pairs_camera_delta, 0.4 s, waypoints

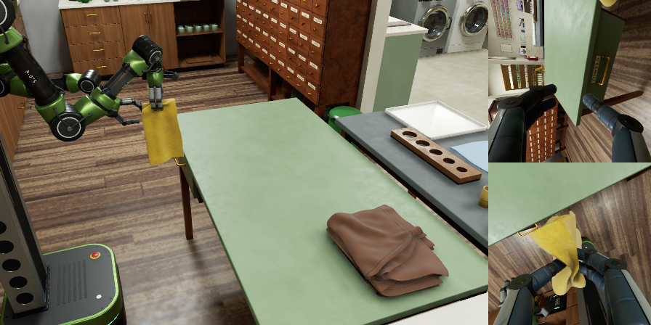R -312 -208 1517, 0 86 52, 0 52 -86, 6, tips 0 -11 143, 12 11 145, -12 13 146. L -445 -200 1745, 83 25 50, -44 84 32, 39, tips 0 29 146, 12 -28 146, -12 -28 147. Base. Camera 1687, 0 -85 -52

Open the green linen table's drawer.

R: position x=-2 y=-1 z=-1 rotation rx=+0.0 ry=+0.2 rz=-0.1 grip=-6 thumb thumb_x=+0 thumb_y=+11 thumb_z=-5 index index_x=+0 index_y=-9 index_z=-4 middle middle_x=+0 middle_y=-10 middle_z=-4 | L: position x=-2 y=-1 z=+0 rotation rx=+0.0 ry=+0.0 rz=-0.1 grip=+1 thumb thumb_x=+0 thumb_y=-1 thumb_z=+0 index index_x=+0 index_y=+0 index_z=+0 middle middle_x=+0 middle_y=+1 middle_z=+0 | base forward=+0 left=+0 turn_left=+0.0
